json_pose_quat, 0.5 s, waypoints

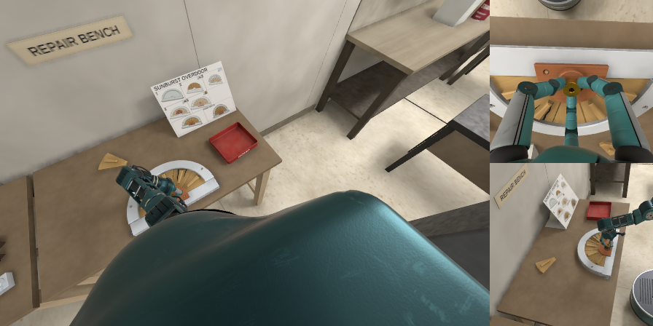R 510 67 911, 1 1 -100, 54 84 2, 23, tips 0 -19 151, 17 10 152, -18 10 152. Base. Head -37 61. Camera 82 -39 1719, 39 -30 -87, -60 -80 0
{"arm": {"position": [0.510, 0.067, 0.911], "rotation": [0.005, 0.280, 0.960, 0.008], "gripper": 0.023, "thumb": [0.000, -0.019, 0.151], "index": [0.017, 0.010, 0.152], "middle": [-0.018, 0.010, 0.152]}, "base": [0.000, 0.000, 0.000], "head": [-0.649, 1.056]}

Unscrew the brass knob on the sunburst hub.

{"arm": {"rotation": [0.000, -0.306, 0.952, 0.002], "gripper": 0.008, "thumb": [0.000, 0.005, 0.138], "index": [-0.015, -0.007, 0.129], "middle": [0.014, -0.007, 0.129]}}
